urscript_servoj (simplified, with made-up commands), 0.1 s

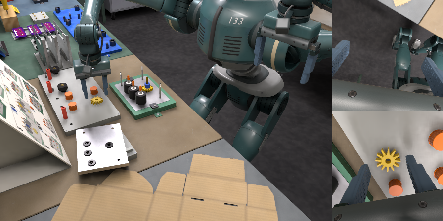R joints 114 38 -119 93 -71 77 -16, 496 -204 55, 0 0 -100, 89 -45 0, 55. L joints 156 66 -115 111 -52 115 -133, 308 319 284, 0 0 -100, 0 -100 0, 110. Torso joints 254. Base. Camera 970 606 657, -57 -57 -60, -71 70 0
right: servoj([1.9973, 0.6713, -2.0707, 1.6227, -1.2422, 1.3440, -0.2753])
right: rq_move(128)
left: servoj([2.7212, 1.1552, -2.0015, 1.9342, -0.9156, 2.0018, -2.3138])
left: rq_move(0)
set_torso([0.254])
set_base([0.000, 0.000, 0.0000])

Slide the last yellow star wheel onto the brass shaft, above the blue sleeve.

right: servoj([1.9713, 0.6709, -2.0783, 1.6272, -1.2628, 1.3185, -0.2682])
set_base([0.000, 0.000, -0.0001])
